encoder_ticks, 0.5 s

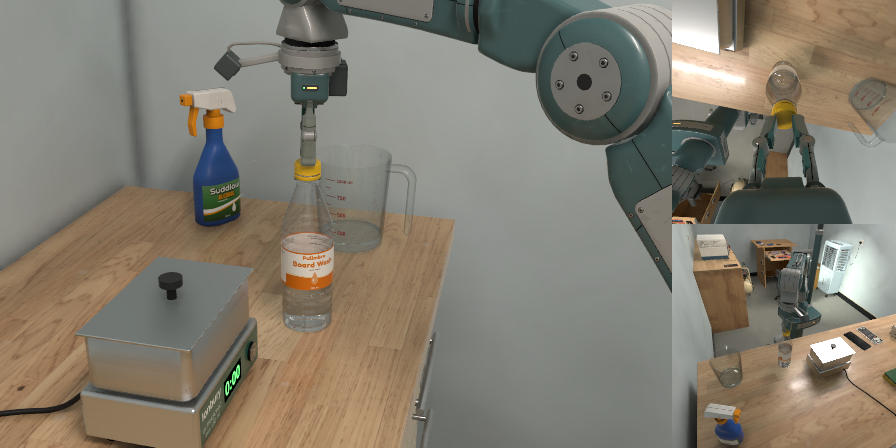R joints 39 34 54 0 91 129, 481 -377 1138, 2 -1 -100, 20 -98 1, 18. Camera 345 460 1403, 11 -92 -39, -99 -13 2
2495,2437,2660,2049,3082,3520,18

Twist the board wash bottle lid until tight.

2496,2439,2705,2051,3046,3519,15
